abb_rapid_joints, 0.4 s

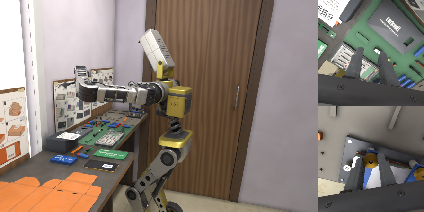R joints 77 60 -81 91 -96 88 167, 470 -343 64, 0 0 -100, 69 -73 0, 24. L joints 97 57 -82 101 -83 103 -95, 440 280 202, 0 0 -100, 65 -76 0, 27. Torso joints 367. Base. Camera -417 1194 515, 36 -90 -23, -92 -39 7
T_ROB_R: MoveAbsJ [77.1,60.4,-80.9,91.1,-96.5,87.8,167.1], vmax, fine, tool0;
T_ROB_R: g_MoveTo 24.2;
T_ROB_L: MoveAbsJ [97.2,57.2,-82.2,100.6,-83.5,103.0,-95.5], vmax, fine, tool0;
T_ROB_L: g_MoveTo 26.9;
Set_torso [367.1];
Set_base [0.0,0.0,0.0];

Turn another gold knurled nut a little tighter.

T_ROB_R: MoveAbsJ [78.6,60.5,-83.1,91.0,-95.7,86.9,127.8], vmax, fine, tool0;
T_ROB_R: g_MoveTo 39.2;
T_ROB_L: MoveAbsJ [97.2,57.2,-82.2,100.6,-83.5,102.9,-95.5], vmax, fine, tool0;
